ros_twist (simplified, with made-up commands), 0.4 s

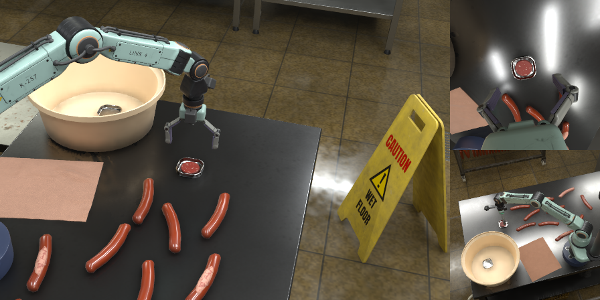R 388 -333 76, -1 0 -100, 10 -100 0, 92. Camera -684 -618 906, 78 15 -60, 23 -97 5

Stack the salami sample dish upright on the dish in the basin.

twist: {linear: {x: 0.006, y: 0.007, z: -0.111}, angular: {x: -0.01, y: -0.02, z: -0.20}}
gripper: {position: 0.092}
